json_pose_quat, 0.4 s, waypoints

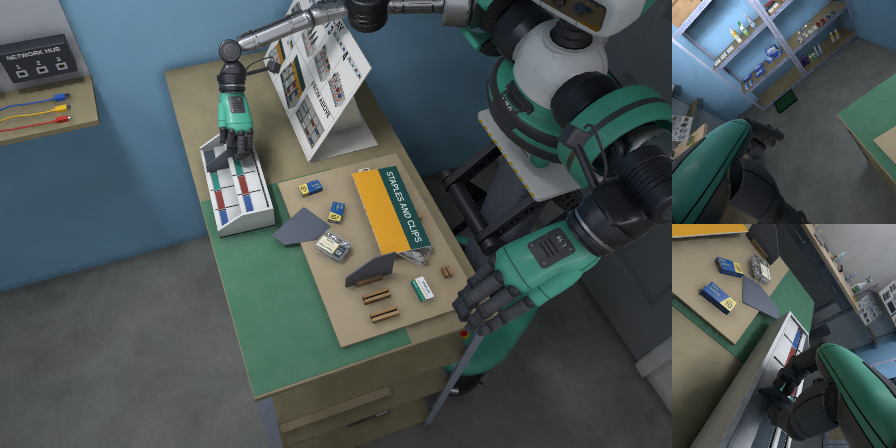R 648 -235 945, 22 6 -97, 1 100 7, 17, tips 15 31 124, 24 63 126, 6 63 125, -10 40 65, -22 40 58. L 432 445 1311, 0 0 -100, -100 0 0, 96, tips 15 12 123, 21 -106 124, 4 -106 125, -13 -107 122, -28 -104 102. Base. Camera 756 674 1926, -21 -53 -82, -94 34 3
{"right": {"position": [0.648, -0.235, 0.945], "rotation": [0.108, 0.011, 0.993, 0.034], "gripper": 0.017, "thumb": [0.015, 0.031, 0.124], "index": [0.024, 0.063, 0.126], "middle": [0.006, 0.063, 0.125], "ring": [-0.010, 0.040, 0.065], "little": [-0.022, 0.040, 0.058]}, "left": {"position": [0.432, 0.445, 1.311], "rotation": [0.001, -0.708, 0.706, -0.001], "gripper": 0.096, "thumb": [0.015, 0.012, 0.123], "index": [0.021, -0.106, 0.124], "middle": [0.004, -0.106, 0.125], "ring": [-0.013, -0.107, 0.122], "little": [-0.028, -0.104, 0.102]}, "base": [0.000, 0.000, 0.000]}

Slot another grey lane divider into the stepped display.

{"right": {"position": [0.634, -0.209, 0.990], "rotation": [0.109, 0.015, 0.993, 0.033], "gripper": 0.018, "thumb": [0.015, 0.030, 0.124], "index": [0.023, 0.063, 0.126], "little": [-0.021, 0.040, 0.059]}, "left": {"position": [0.432, 0.445, 1.310], "rotation": [0.000, -0.707, 0.707, 0.000]}}
